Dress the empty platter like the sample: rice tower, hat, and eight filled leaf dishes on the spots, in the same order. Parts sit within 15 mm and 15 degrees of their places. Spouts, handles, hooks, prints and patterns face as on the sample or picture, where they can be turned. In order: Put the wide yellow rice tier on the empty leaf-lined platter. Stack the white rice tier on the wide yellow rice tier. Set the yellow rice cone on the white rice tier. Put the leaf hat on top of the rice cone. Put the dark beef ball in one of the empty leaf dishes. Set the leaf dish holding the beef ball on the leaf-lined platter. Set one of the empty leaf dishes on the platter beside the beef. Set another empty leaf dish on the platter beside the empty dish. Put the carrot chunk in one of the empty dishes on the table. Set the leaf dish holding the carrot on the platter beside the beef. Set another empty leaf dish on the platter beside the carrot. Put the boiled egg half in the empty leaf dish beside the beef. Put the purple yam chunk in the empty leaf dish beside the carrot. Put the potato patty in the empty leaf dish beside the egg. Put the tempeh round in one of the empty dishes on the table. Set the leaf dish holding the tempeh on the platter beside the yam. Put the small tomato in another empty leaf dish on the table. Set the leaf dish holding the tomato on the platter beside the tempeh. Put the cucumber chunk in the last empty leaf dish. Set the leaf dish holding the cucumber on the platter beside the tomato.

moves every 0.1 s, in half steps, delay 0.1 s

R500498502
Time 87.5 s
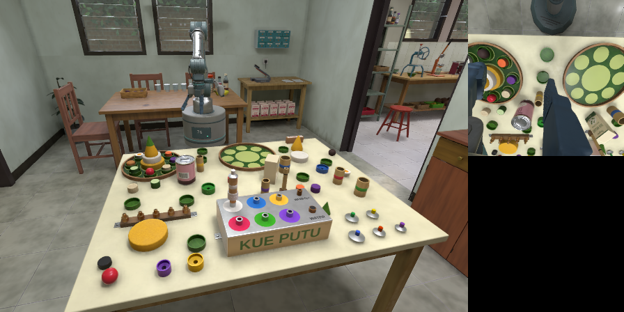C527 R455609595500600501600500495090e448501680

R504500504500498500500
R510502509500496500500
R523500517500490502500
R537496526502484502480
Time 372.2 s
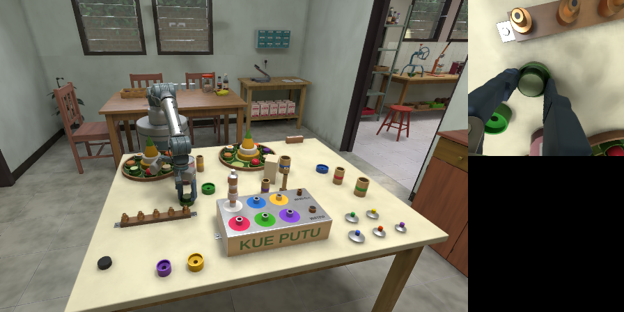C527 R444671477494600502404493527048e415571559

R482454507502502504500
R480470507502500504500
R482494505502500504500
R488506505
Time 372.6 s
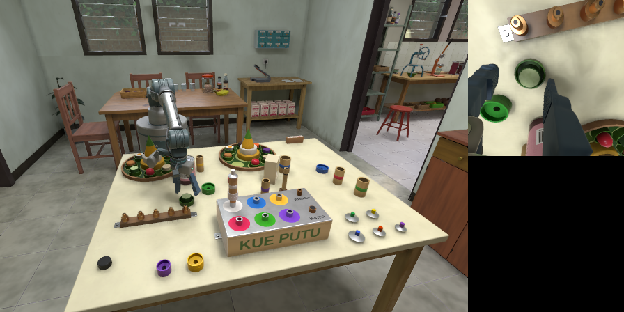C527 R441664478492600503404491527082e414566560

hold
hold
hold
hold
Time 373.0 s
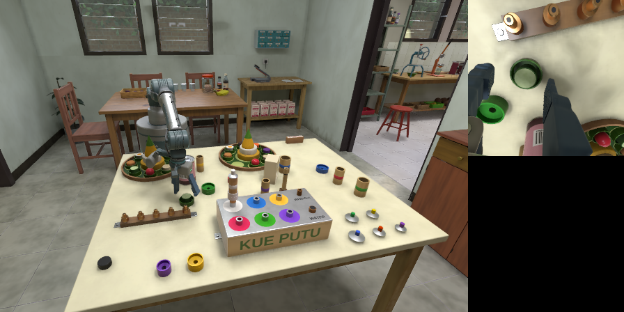C527 R440665478491600503404490527082e414566560

R498504502
R500514502
R500528502
R500536502
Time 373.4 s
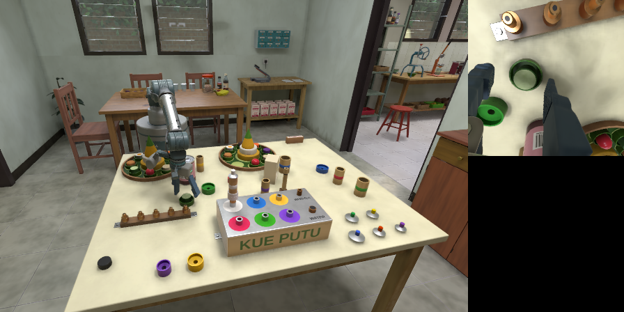C527 R440667478491599503404490527082e414568560

R498538504498498500500
R500532504
R502520502
R504512500500500500500
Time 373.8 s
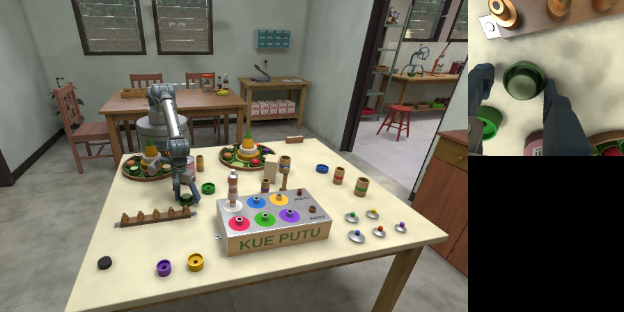C527 R441675478490600503404490526082e415573559

R502506502
hold
hold
R498496504500500500483
hold
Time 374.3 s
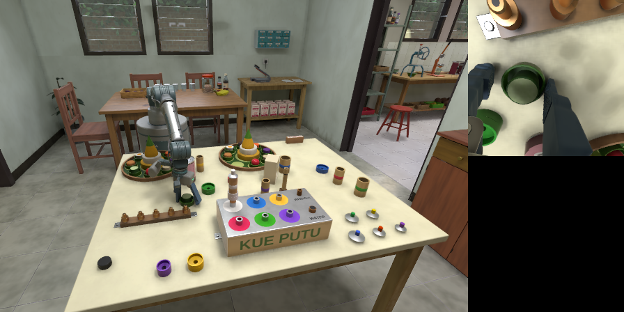C527 R441676478490599503404490526082e415574558

hold
hold
hold
hold
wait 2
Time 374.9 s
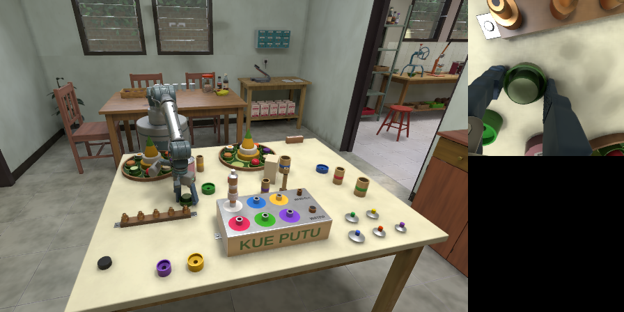C527 R441676478490599503404490526067e415575558

R498490502
R498480504
R503464510
R509452519
R522444537
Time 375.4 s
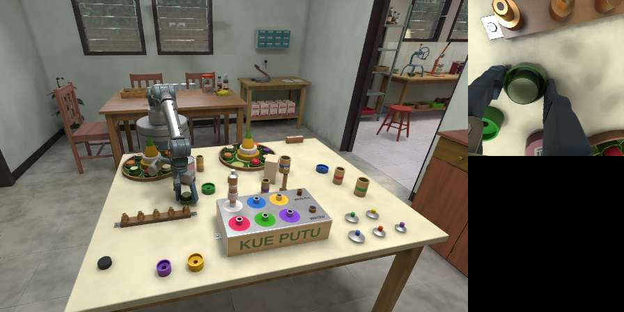C527 R441673478490599503404490526067e415572559

R533444554
R546448573
R555458585
R559468591
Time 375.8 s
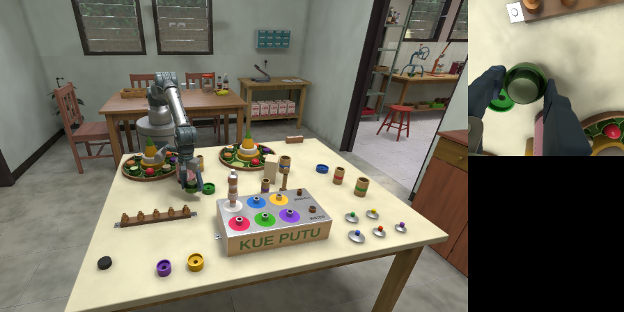C527 R448663488490599503404490526067e418557565

R561478592
R561484594
R561488594
R561492594
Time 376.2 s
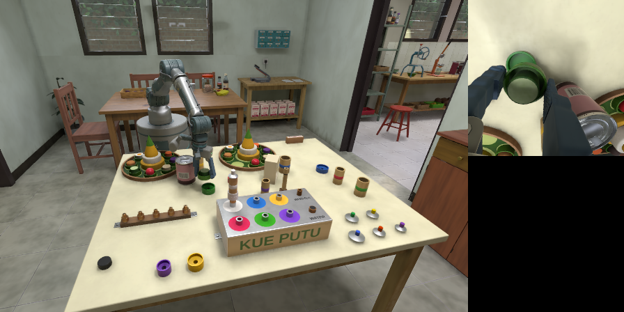C527 R461658507490599502404490527067e425545576

R563494594
R563496596
R563500596500502498500
R561504594
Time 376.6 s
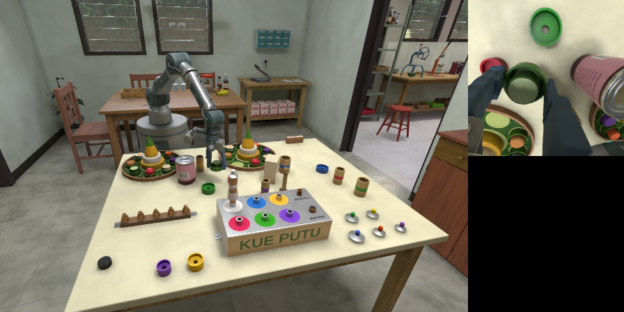C527 R474657526490599503404489526067e431538586

R561504594
R561506594
R561510592
R557514585
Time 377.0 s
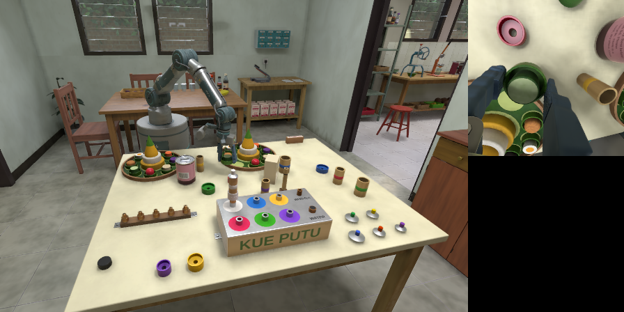C527 R487659545490599502404490528067e439535595

R550516577
R541516562
R529516548
R518514531
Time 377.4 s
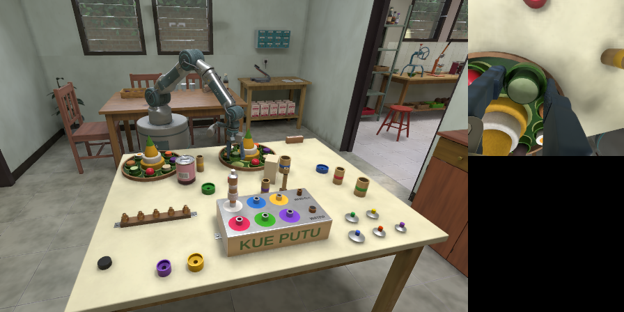C527 R498662561490599502404490527067e446536602

R509510517
R502504508
hold
hold
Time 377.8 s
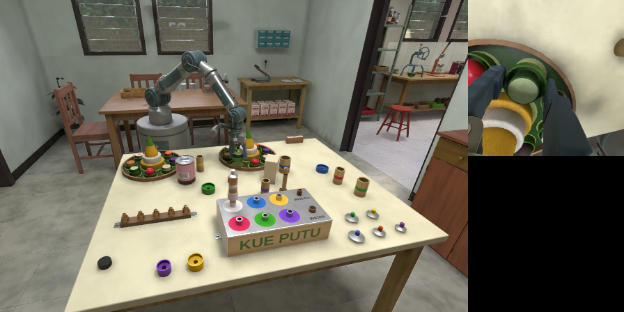C527 R501665565490599502404490527067e448537604

hold
R498508502
R496520502502498500500
R496530502
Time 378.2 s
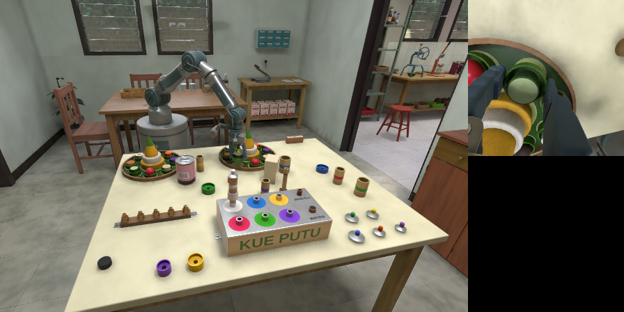C527 R501668565490599503404490527067e449539603

R498530502
R498526504
R498520504498500500508
hold
